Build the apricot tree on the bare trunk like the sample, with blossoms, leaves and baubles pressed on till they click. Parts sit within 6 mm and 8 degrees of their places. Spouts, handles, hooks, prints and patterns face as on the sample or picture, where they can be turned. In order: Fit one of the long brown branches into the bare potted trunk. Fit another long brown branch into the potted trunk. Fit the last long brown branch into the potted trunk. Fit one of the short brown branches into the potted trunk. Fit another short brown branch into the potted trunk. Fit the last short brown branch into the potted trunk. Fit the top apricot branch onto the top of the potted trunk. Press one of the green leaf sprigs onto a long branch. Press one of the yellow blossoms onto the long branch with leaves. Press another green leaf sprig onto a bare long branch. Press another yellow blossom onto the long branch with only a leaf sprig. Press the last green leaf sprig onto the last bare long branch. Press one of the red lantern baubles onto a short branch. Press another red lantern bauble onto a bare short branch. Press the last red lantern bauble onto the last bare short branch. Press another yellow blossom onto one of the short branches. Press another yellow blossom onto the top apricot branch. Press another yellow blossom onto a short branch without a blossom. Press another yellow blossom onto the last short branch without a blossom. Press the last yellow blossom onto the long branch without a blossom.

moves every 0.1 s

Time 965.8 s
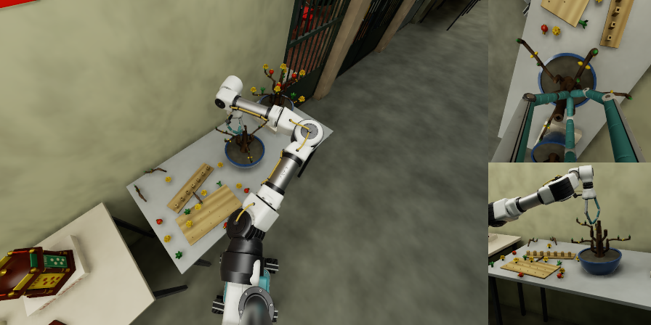C559 R492689417507600504438501579004t500492699i508505699m493505699e556623352 E417558

hold
hold
hold
R500491499t500495500i505502500m495503500
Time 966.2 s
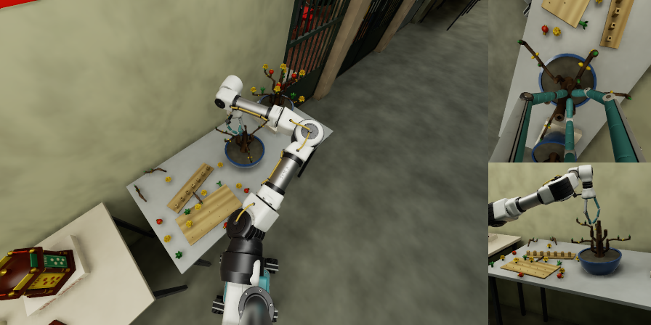C559 R492689417507600504438501579010t500489700i510506700m490506700e556623351 E417558

R499482499500501500500t500489500i510505500m490505500
R499470499500503501500t500486500i512507500m488507500
R498462498499506501500
R492456495499509502500e485481501
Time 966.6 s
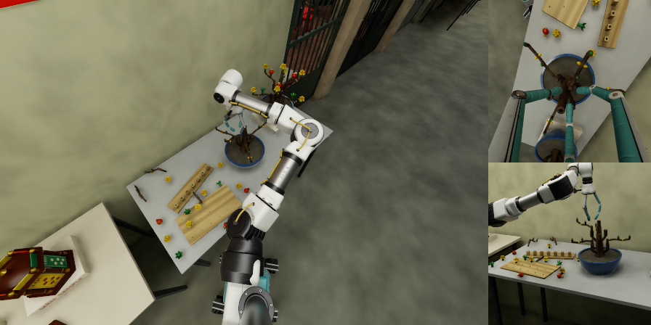C559 R492681417506600504441501580037t500475700i521512700m479512700e555621351 E417558

R481458490498512502500e479476502
R464475484498514502500e474480507
R451495478497516502500
R444514476496517502500
